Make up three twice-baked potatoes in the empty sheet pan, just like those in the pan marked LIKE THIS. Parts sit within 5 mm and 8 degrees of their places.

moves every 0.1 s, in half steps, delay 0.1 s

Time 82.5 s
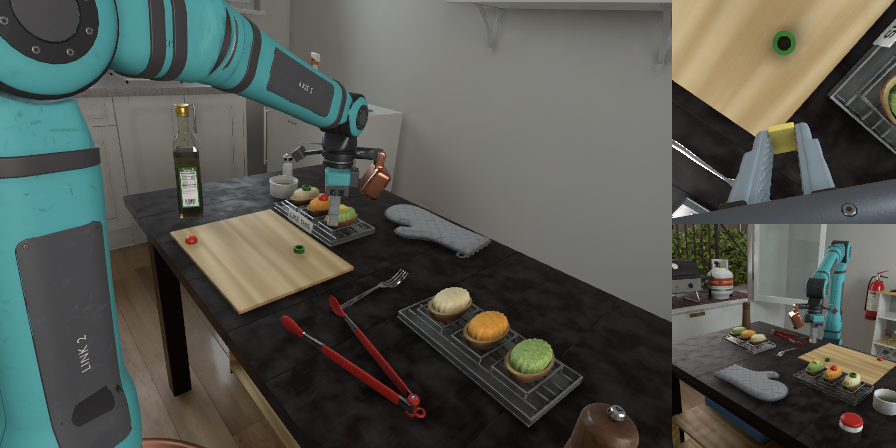C526 R510595441499600500494499600021

R598498397498478498500
R598500396498480498500
R599498397498480498500
R599498397500480498500
R600498398500478498500
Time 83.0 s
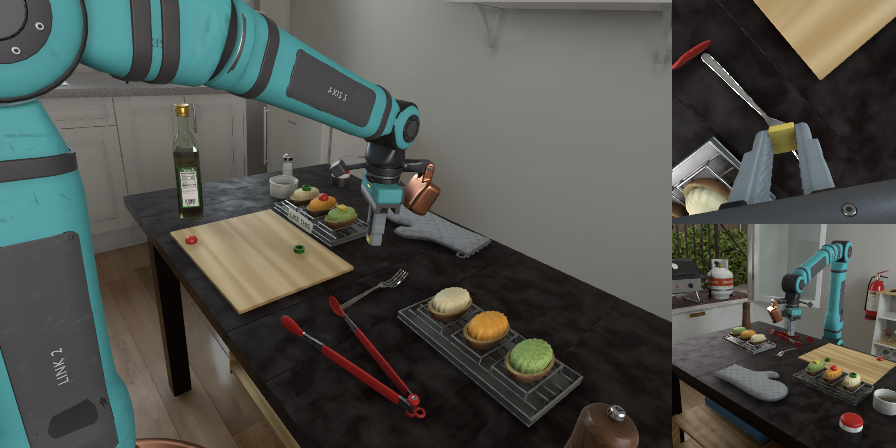C526 R530595419499600500479500598021

R598498396500478498500
R598498396498478499500
R598500396498480499500
R600500399498480499500
R600500398499480497500
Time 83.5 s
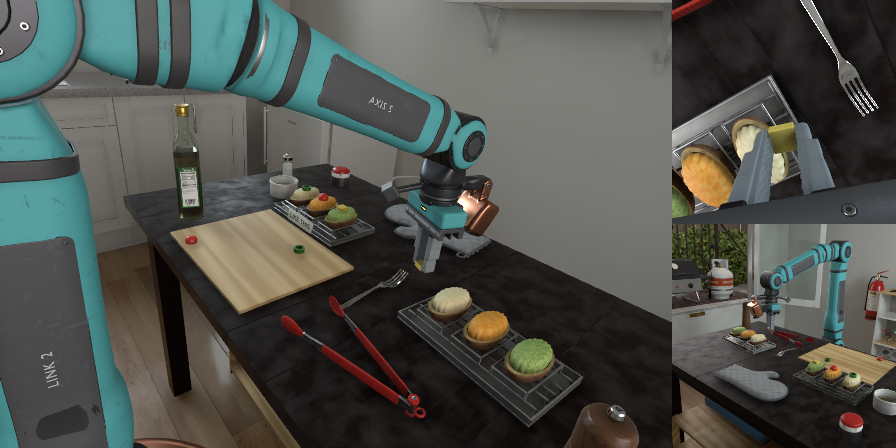C526 R551595398499600501464499593021

R600500398499480497500
R598500397499478497500
R598500396498478499500
R595504403498480499500
R586508411498482499500
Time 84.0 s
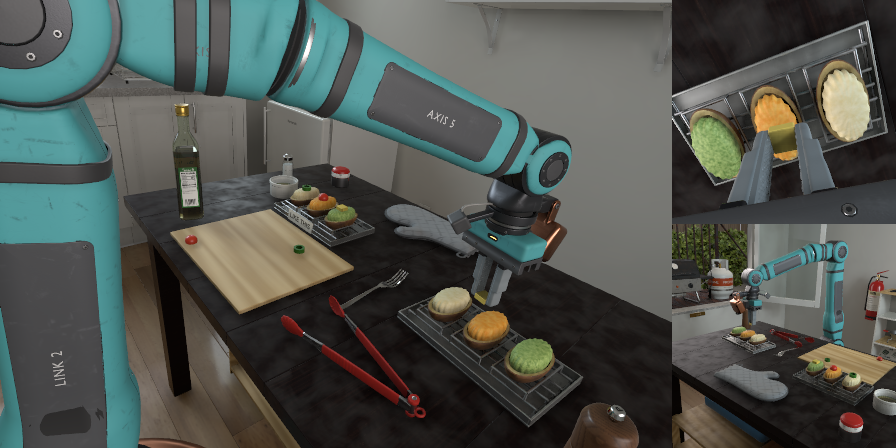C526 R572595376499600501450499587021

R568512429498486499500
R548514450498490499500
R526514472
hold
hold
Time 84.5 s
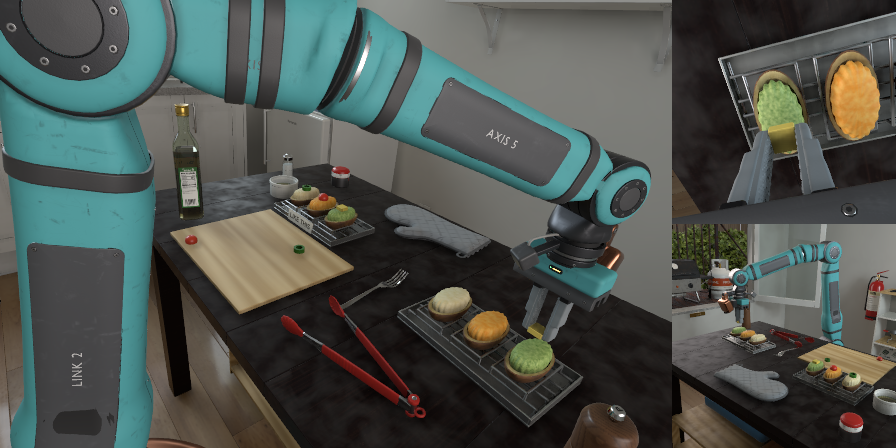C526 R585598364499600500443500582021

hold
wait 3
R496498502
hold
hold
hold
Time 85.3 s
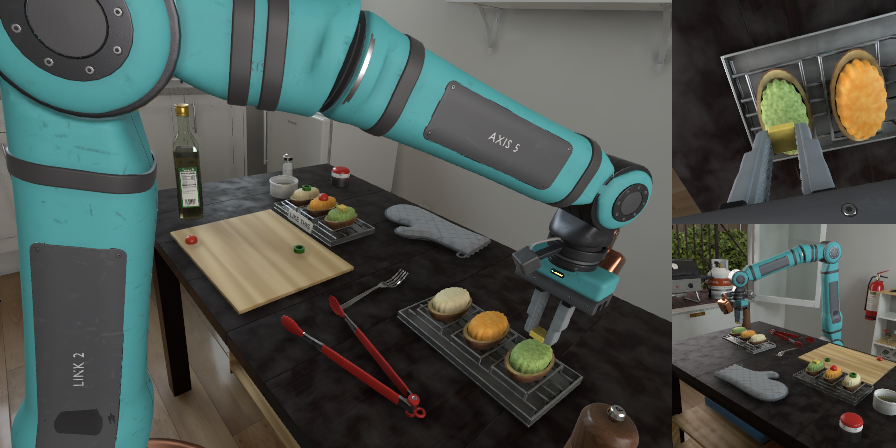C526 R585598364500600500443500582021

hold
R499506502
R499516502
R499524502
R500526500
R500522500
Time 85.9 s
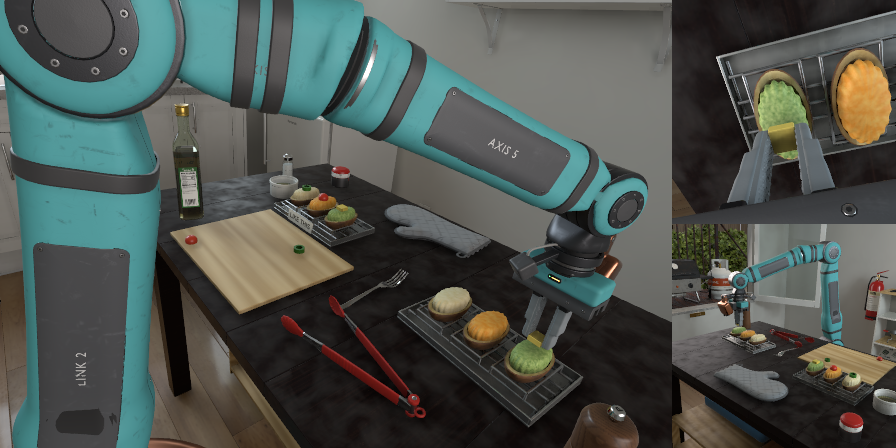C526 R585601364500600500443500582021

R500516500
R498510499
R497504501501500498513
hold
hold
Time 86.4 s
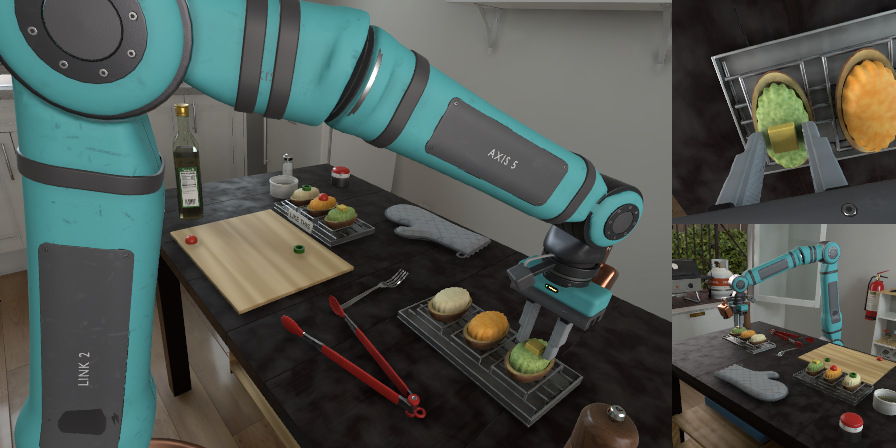C526 R585604364500600500443500582034

hold
R498496499
R498486499
R494474501
R478458511
R451450525
